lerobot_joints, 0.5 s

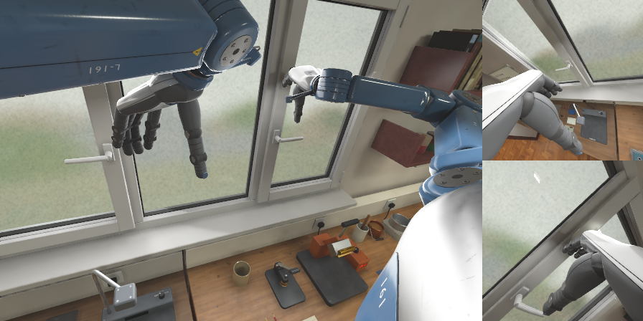R joints 51 99 -35 139 29 -96 74, 553 -642 1743, 30 -57 -77, 60 -51 62, 136, tips 21 -16 175, 29 143 178, 6 149 178, -18 150 173, -40 147 146. L joints 116 21 -86 114 -99 94 -87, 599 -70 1730, 0 0 -100, -100 0 0, 136, tips 21 15 175, 30 -148 177, 6 -149 178, -18 -150 173, -40 -147 146. Torso joints 849. Camera 274 216 1984, 41 -75 -52, -84 -53 9
{"right_j1.pos": 51.3, "right_j2.pos": 99.4, "right_j3.pos": -35.3, "right_j4.pos": 138.8, "right_j5.pos": 29.4, "right_j6.pos": -95.8, "right_j7.pos": 74.0, "right_grip.pos": 100, "right_thumb_x.pos": 21.3, "right_thumb_y.pos": -15.7, "right_thumb_z.pos": 175.2, "right_index_x.pos": 29.3, "right_index_y.pos": 143.3, "right_index_z.pos": 178.1, "right_middle_x.pos": 6.2, "right_middle_y.pos": 149.4, "right_middle_z.pos": 177.6, "right_ring_x.pos": -17.8, "right_ring_y.pos": 149.8, "right_ring_z.pos": 172.7, "right_little_x.pos": -39.9, "right_little_y.pos": 147.1, "right_little_z.pos": 145.8, "left_j1.pos": 116.2, "left_j2.pos": 20.8, "left_j3.pos": -85.8, "left_j4.pos": 114.4, "left_j5.pos": -99.2, "left_j6.pos": 94.5, "left_j7.pos": -87.2, "left_grip.pos": 100, "left_thumb_x.pos": 21.3, "left_thumb_y.pos": 15.4, "left_thumb_z.pos": 175.3, "left_index_x.pos": 29.9, "left_index_y.pos": -148.5, "left_index_z.pos": 177.0, "left_middle_x.pos": 5.6, "left_middle_y.pos": -149.0, "left_middle_z.pos": 177.9, "left_ring_x.pos": -17.8, "left_ring_y.pos": -149.9, "left_ring_z.pos": 172.6, "left_little_x.pos": -39.9, "left_little_y.pos": -147.0, "left_little_z.pos": 145.9, "t1.pos": 849.3}

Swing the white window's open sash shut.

{"right_j1.pos": 50.1, "right_j2.pos": 97.8, "right_j3.pos": -35.4, "right_j4.pos": 137.3, "right_j5.pos": 26.9, "right_j6.pos": -96.5, "right_j7.pos": 73.4, "right_grip.pos": 100, "right_thumb_x.pos": 21.2, "right_thumb_y.pos": -15.5, "right_thumb_z.pos": 175.3, "right_index_x.pos": 30.9, "right_index_y.pos": 153.0, "right_index_z.pos": 175.2, "right_middle_x.pos": 6.2, "right_middle_y.pos": 149.2, "right_middle_z.pos": 177.6, "right_ring_x.pos": -17.8, "right_ring_y.pos": 149.7, "right_ring_z.pos": 172.7, "right_little_x.pos": -39.9, "right_little_y.pos": 147.0, "right_little_z.pos": 145.9, "left_j1.pos": 116.0, "left_j2.pos": 20.4, "left_j3.pos": -86.0, "left_j4.pos": 113.7, "left_j5.pos": -99.4, "left_j6.pos": 94.3, "left_j7.pos": -87.5, "left_grip.pos": 100, "left_thumb_x.pos": 21.3, "left_thumb_y.pos": 15.4, "left_thumb_z.pos": 175.3, "left_index_x.pos": 29.9, "left_index_y.pos": -148.5, "left_index_z.pos": 177.0, "left_middle_x.pos": 5.6, "left_middle_y.pos": -149.0, "left_middle_z.pos": 177.9, "left_ring_x.pos": -17.8, "left_ring_y.pos": -149.9, "left_ring_z.pos": 172.6, "left_little_x.pos": -39.9, "left_little_y.pos": -147.0, "left_little_z.pos": 145.9, "t1.pos": 849.2}
